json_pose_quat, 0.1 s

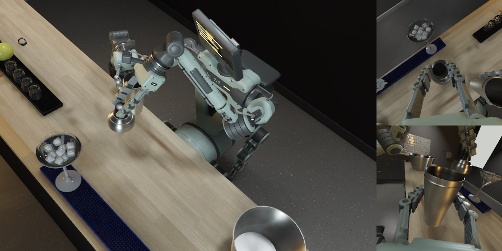R 504 -95 155, 45 88 -18, 89 -45 0, 72. L 641 3 264, 54 -24 -81, -42 -91 -1, 36. Camera 1031 506 998, -52 -35 -78, -69 71 14
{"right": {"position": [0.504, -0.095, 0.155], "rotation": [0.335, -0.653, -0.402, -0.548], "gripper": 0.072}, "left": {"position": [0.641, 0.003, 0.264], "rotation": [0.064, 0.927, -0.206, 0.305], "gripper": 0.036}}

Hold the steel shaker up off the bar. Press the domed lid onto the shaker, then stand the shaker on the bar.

{"right": {"position": [0.504, -0.094, 0.155], "rotation": [0.335, -0.652, -0.402, -0.549], "gripper": 0.062}, "left": {"position": [0.601, -0.025, 0.287], "rotation": [0.076, 0.922, -0.234, 0.300], "gripper": 0.000}}
